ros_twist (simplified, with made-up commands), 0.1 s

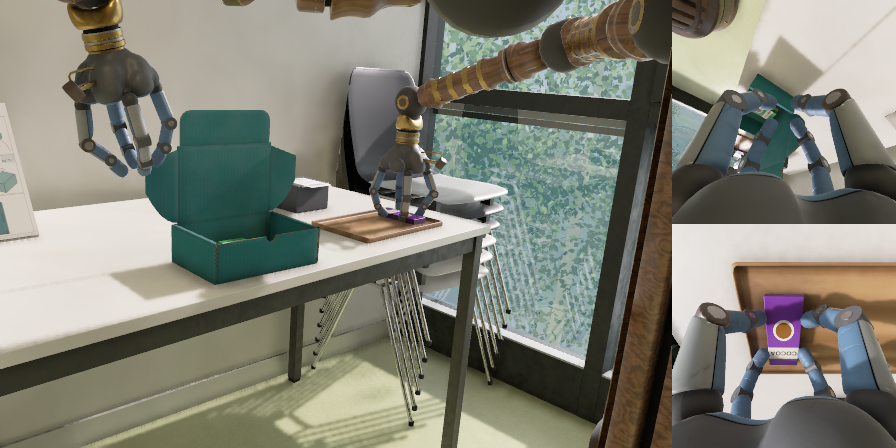R 779 -576 768, 0 0 -100, 70 71 0, 70, tips 0 -46 178, 44 1 178, 2 43 178, -45 -2 178. L 738 198 956, -1 -26 -96, 22 94 -26, 36, tips 0 28 179, 28 0 179, 0 -28 179, -27 0 179. Base. Camera -200 715 1128, 66 -71 -24, -72 -69 6

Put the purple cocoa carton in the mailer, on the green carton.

right_twist: {linear: {x: -0.003, y: 0.021, z: 0.138}, angular: {x: 0.00, y: 0.00, z: 0.00}}
right_gripper: {position: 0.055}
right_thumb: {thumb_x: 0.000, thumb_y: 0.000, thumb_z: 0.000}
right_index: {index_x: 0.000, index_y: 0.000, index_z: 0.000}
right_middle: {middle_x: 0.000, middle_y: 0.000, middle_z: 0.000}
right_ring: {ring_x: 0.000, ring_y: 0.000, ring_z: 0.000}
left_twist: {linear: {x: 0.000, y: 0.000, z: 0.000}, angular: {x: 0.00, y: 0.00, z: 0.00}}
left_gripper: {position: 0.036}
left_thumb: {thumb_x: 0.000, thumb_y: 0.000, thumb_z: 0.000}
left_index: {index_x: 0.000, index_y: 0.000, index_z: 0.000}
left_middle: {middle_x: 0.000, middle_y: 0.000, middle_z: 0.000}
left_ring: {ring_x: 0.000, ring_y: 0.000, ring_z: 0.000}
cmd_vel: {linear: {x: 0.000, y: 0.000}, angular: {z: 0.00}}
